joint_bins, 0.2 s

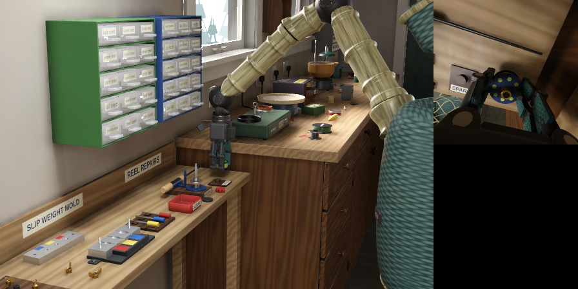R joints 158 31 -21 104 -26 -46 5, 623 -605 49, 0 -1 -100, -31 -95 0, 53. Torso joints 411. Camera 536 1450 606, 5 -97 -23, -100 -5 1

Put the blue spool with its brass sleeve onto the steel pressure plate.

132 121 134 130 131 122 134 100 128
